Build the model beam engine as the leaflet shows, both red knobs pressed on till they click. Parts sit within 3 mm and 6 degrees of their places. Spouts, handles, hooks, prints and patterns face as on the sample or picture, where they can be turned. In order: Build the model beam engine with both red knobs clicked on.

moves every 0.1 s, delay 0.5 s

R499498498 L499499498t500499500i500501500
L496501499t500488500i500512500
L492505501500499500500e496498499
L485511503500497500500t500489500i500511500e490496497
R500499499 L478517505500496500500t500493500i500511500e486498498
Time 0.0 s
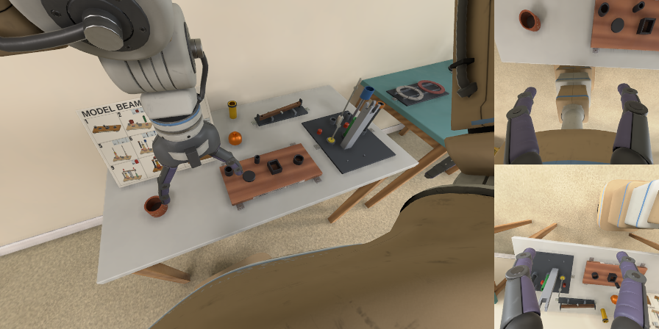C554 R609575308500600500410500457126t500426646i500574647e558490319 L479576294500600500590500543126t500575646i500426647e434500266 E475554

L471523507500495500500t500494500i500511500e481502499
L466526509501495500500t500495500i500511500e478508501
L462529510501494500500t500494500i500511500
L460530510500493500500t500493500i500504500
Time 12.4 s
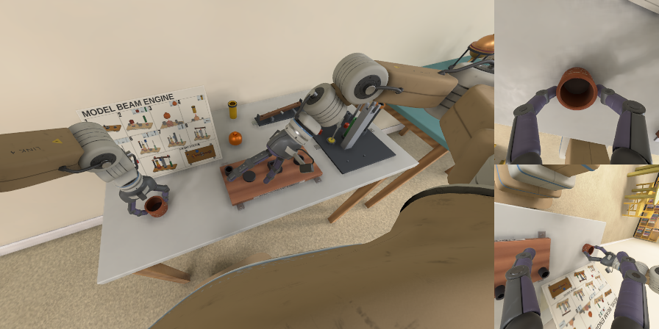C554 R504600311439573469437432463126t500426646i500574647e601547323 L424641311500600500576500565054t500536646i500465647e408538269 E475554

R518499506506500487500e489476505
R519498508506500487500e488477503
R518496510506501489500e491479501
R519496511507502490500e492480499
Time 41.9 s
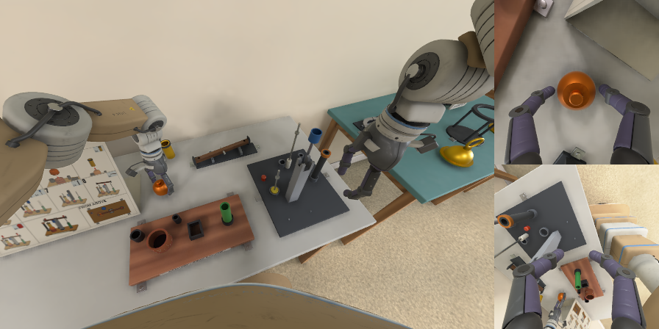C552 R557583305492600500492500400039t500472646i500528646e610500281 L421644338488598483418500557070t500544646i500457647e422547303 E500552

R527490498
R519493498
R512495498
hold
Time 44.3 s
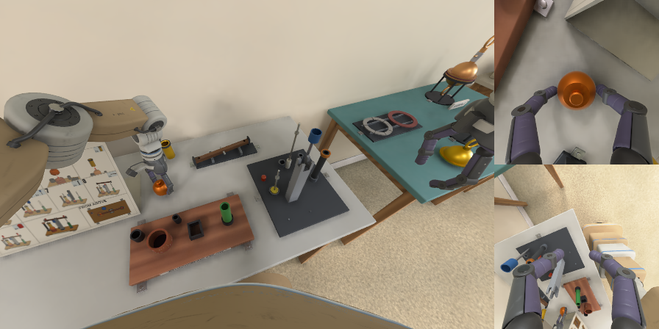C552 R592572304500600500492500400039t500472646i500528646e624496261 L421644338488598483418500557059t500538646i500462647e422547303 E500552

hold
Lt500484496i500524494
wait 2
L499494498
L499488497
L501482496
L505478493
L510474487
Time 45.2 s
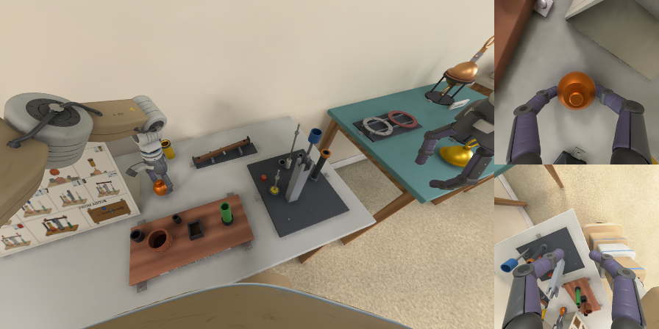C552 R592572304500600500492500400039t500472646i500528646e624496261 L421644338488598483418500557051t500534646i500466646e422547303 E500552

L515473479
L517473470e480477495
L516474463e481474494
L514476456e481472492
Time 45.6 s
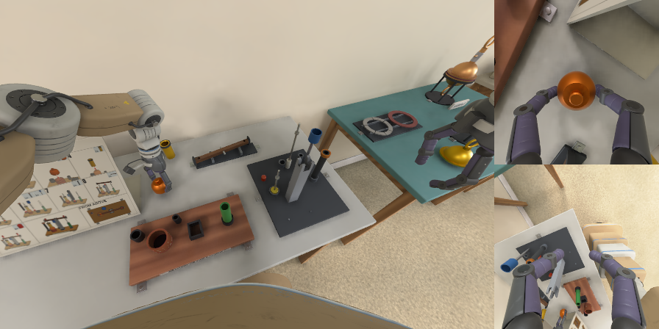C552 R592572304500600500492500400039t500472646i500528646e624496261 L421639338488598483418499557051t500534646i500466646e420544303 E500552

L511479450e482476491
L509483446e482484491
L508487447e487493493
L506495451e489498495
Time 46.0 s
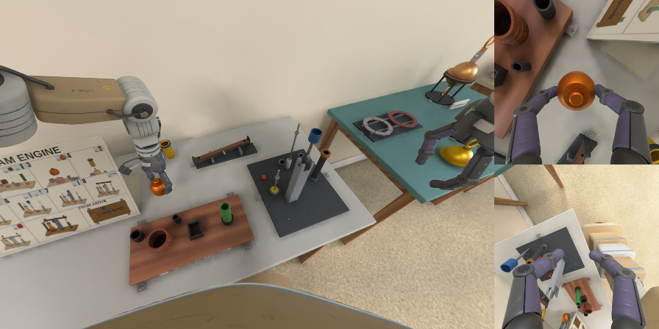C552 R592572304500600500492500400039t500472646i500528646e624496260 L428628328488598484418499557051t500534646i500466646e411534301 E500552

L505501456
L504509467
L503514477
L502514487
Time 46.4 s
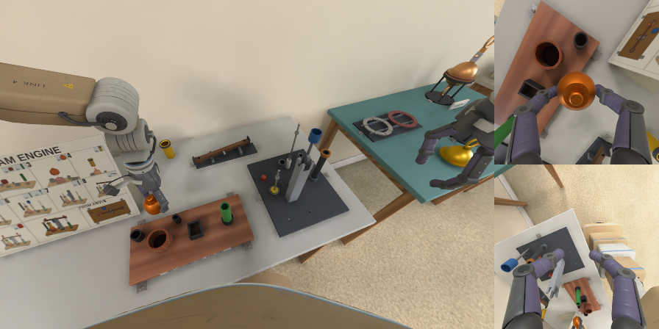C552 R592572304500600500492500400039t500472646i500528646e624496261 L433620307488598485418499557051t500534646i500466646e402524298 E500552

L501511494
hold
hold
hold
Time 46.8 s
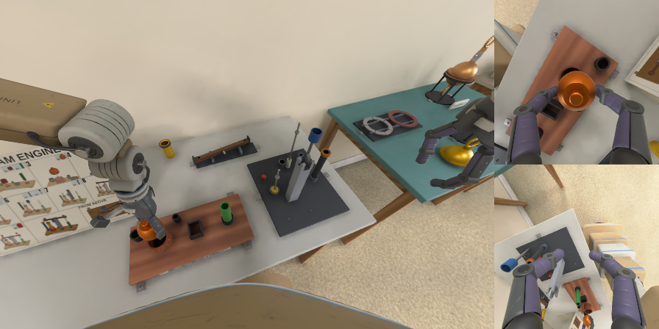C552 R592572304500600500492500400039t500472646i500528646e623495261 L435622291488598484418499557051t500534646i500466646e399524297 E500552

L499499499
hold
hold
hold
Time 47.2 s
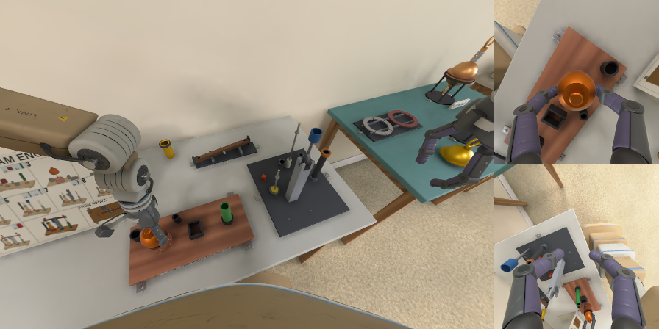C552 R592572304500600500492500400039t500472646i500528646e623495261 L436626289488598483418500557051t500534646i500466646e400529297 E500552

L500498499
hold
hold
hold
hold
hold
L499499500
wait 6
